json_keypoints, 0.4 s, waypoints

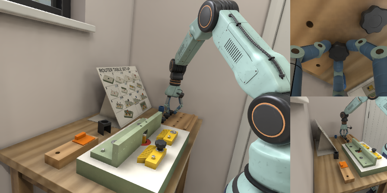R 298 -449 24, 1 0 -100, 100 10 1, 30, tips 0 -23 146, 20 11 147, -21 11 146. Base. Camera 167 481 312, 29 -93 -23, -94 -32 10
{"arm": {"points": [297.2, -448.6, 144.2, 273.5, -451.2, 23.9, 323.4, -446.4, 24.4], "thumb": [0.0, -22.7, 146.5], "index": [19.8, 11.2, 146.7], "middle": [-20.8, 11.4, 146.3]}, "base": [0.0, 0.0, 0.000]}

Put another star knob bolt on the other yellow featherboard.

{"arm": {"points": [296.5, -445.1, 176.1, 280.2, -447.2, 55.9, 315.0, -443.3, 56.2], "thumb": [0.0, -9.8, 141.2], "index": [3.4, 1.8, 138.6], "middle": [-4.0, 2.4, 138.4]}}
